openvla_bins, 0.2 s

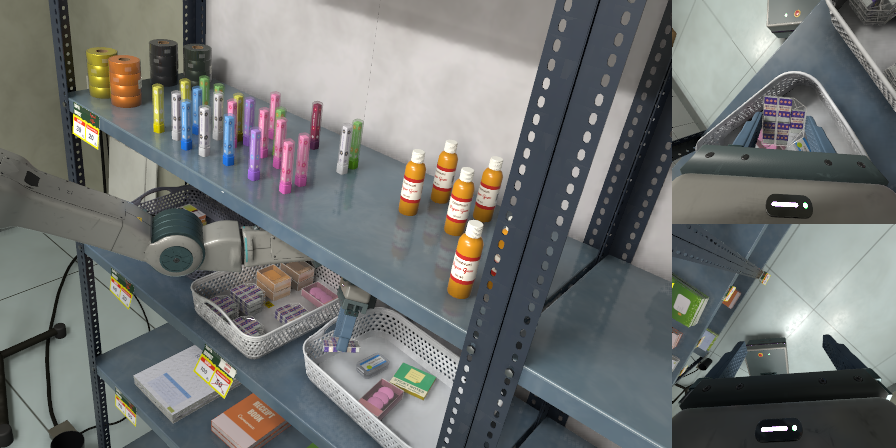R 0 475 759, -11 86 49, 4 50 -87, 110. L 9 226 1247, -26 96 11, -9 -14 99, 60. Camera 908, 11 -86 -49

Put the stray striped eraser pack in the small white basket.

128 128 128 128 128 128 255 120 121 125 117 87 120 133
